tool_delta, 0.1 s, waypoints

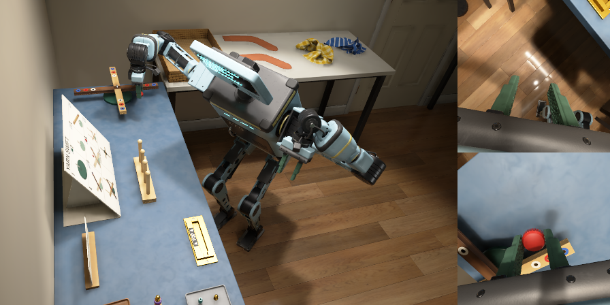R -292 1027 1542, 0 100 1, 1 1 -100, 31. L 321 955 1014, -20 94 -28, -80 0 60, 44. Base. Camera 1147, 8 65 75, 99 -12 0

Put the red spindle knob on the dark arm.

R445439504500500513490 L500501501500500498500 B499500500
